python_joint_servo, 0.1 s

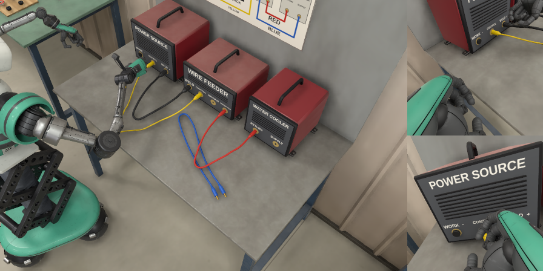R joints 49 50 -39 100 43 -36 79, 665 -173 117, 39 71 -59, 91 -39 14, 14, tips 17 27 106, 17 67 108, 6 44 74, -10 40 66, -22 40 59. L joints 77 50 -59 85 98 -66 2, 585 159 107, -25 -33 -91, -83 55 2, 12, tips 17 -27 106, 18 -66 107, 6 -44 75, -10 -40 66, -21 -39 60. Torso joints 199. Base. Camera -339 -1256 1398, 51 34 -79, 57 -82 2
right.servo_j([0.860, 0.879, -0.676, 1.753, 0.749, -0.630, 1.387])
right.gripper.move(0.014)
right.move_thumb(0.017, 0.027, 0.106)
right.move_index(0.017, 0.067, 0.108)
right.move_middle(0.006, 0.044, 0.074)
right.move_ring(-0.010, 0.040, 0.066)
right.move_little(-0.022, 0.040, 0.059)
left.servo_j([1.344, 0.869, -1.022, 1.484, 1.707, -1.155, 0.027])
left.gripper.move(0.012)
left.move_thumb(0.017, -0.027, 0.106)
left.move_index(0.018, -0.066, 0.107)
left.move_middle(0.006, -0.044, 0.075)
left.move_ring(-0.010, -0.040, 0.066)
left.move_little(-0.021, -0.039, 0.060)
torso.move(0.199)
base.move(0.000, 0.000, 0.000)

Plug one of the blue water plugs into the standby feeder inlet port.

right.servo_j([0.860, 0.880, -0.675, 1.752, 0.753, -0.627, 1.386])
right.move_thumb(0.017, 0.026, 0.107)
right.move_index(0.018, 0.067, 0.108)
right.move_little(-0.021, 0.040, 0.058)
left.servo_j([1.345, 0.867, -1.024, 1.485, 1.704, -1.156, 0.030])
left.move_index(0.018, -0.067, 0.107)
base.move(0.000, -0.002, 0.000)
